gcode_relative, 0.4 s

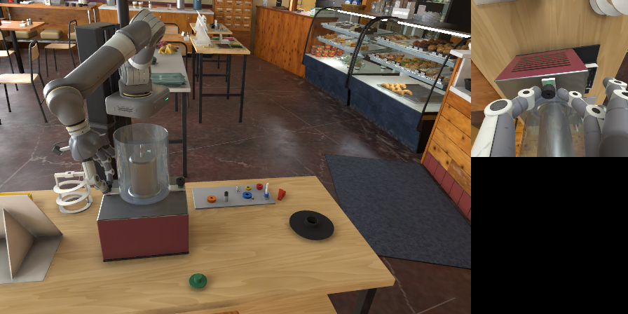R 250 -591 207, 28 8 -96, -23 97 1, 29, tips 0 -28 176, 30 105 171, 0 25 178, -30 108 170. Base. Camera 800 -1384 787, -16 87 -47, 97 21 6

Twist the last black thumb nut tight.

G91 G1 X0.1 Y-0.9 Z0.0 A0.0 B0.2 C29.4 S31.5
M100 (index) 0.0 12.0 -8.7
M100 (middle) 0.0 1.0 0.0
M100 (ring) 0.0 4.2 -3.8
